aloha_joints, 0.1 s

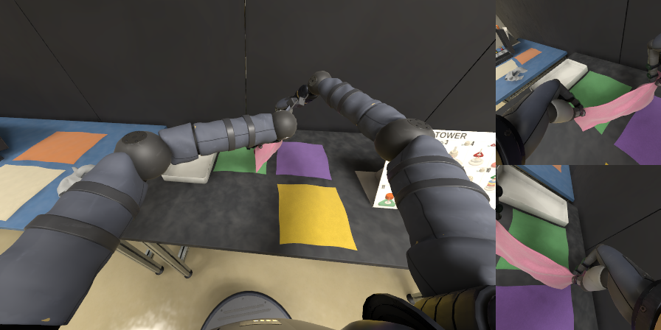R joints 88 31 -84 44 105 -59 -41, 742 -252 183, 9 -3 -100, 68 73 4, 0, tips 13 39 125, 17 51 126, 6 45 63, -10 43 56, -22 41 51. L joints 89 -9 -92 70 46 -96 131, 607 -125 182, 30 -22 -93, -68 -73 -4, 0, tips 15 -43 126, 16 -56 127, 6 -45 63, -11 -43 55, -22 -42 51. Torso joints 686. Base. Head -8 46. Camera 124 -14 579, 69 -10 -72, -14 -99 0
[1.553, -0.155, -1.599, 1.220, 0.805, -1.681, 2.292, 0.00, 0.015, -0.043, 0.126, 0.016, -0.056, 0.127, 0.006, -0.045, 0.063, -0.011, -0.043, 0.055, -0.022, -0.042, 0.051, 1.540, 0.542, -1.461, 0.766, 1.840, -1.025, -0.714, 0.00, 0.013, 0.039, 0.125, 0.017, 0.051, 0.126, 0.006, 0.045, 0.063, -0.010, 0.043, 0.056, -0.022, 0.041, 0.051, 0.686, 0.000, 0.000, 0.000, -0.141, 0.802]

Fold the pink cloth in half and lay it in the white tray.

[1.549, -0.152, -1.600, 1.214, 0.804, -1.674, 2.287, 0.00, 0.017, -0.066, 0.116, 0.021, -0.030, 0.116, 0.006, -0.045, 0.063, -0.011, -0.043, 0.055, -0.022, -0.042, 0.051, 1.538, 0.522, -1.460, 0.738, 1.841, -1.028, -0.724, 0.00, 0.017, 0.061, 0.116, 0.020, 0.030, 0.116, 0.006, 0.045, 0.063, -0.010, 0.042, 0.056, -0.021, 0.041, 0.051, 0.686, 0.015, 0.001, 0.077, -0.140, 0.802]
